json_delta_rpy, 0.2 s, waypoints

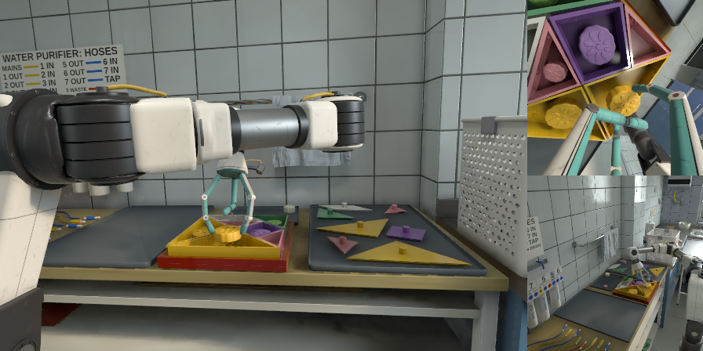R 410 -274 67, -38 1 -93, -93 2 38, 80, tips 0 53 155, 36 23 199, -36 24 200. Base. Camera -361 -464 324, 98 13 -15, 12 -99 -4

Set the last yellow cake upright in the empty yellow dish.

{"arm": {"position": {"x": -0.1, "y": -0.2, "z": -18.5}, "grip": 0.37, "thumb": {"thumb_x": 0.0, "thumb_y": -0.3, "thumb_z": 0.2}, "index": {"index_x": -8.1, "index_y": -1.1, "index_z": -1.0}, "middle": {"middle_x": 8.3, "middle_y": -1.4, "middle_z": -1.0}}, "base": {"forward": 0.0, "left": -0.2, "turn_left": 0.0}}
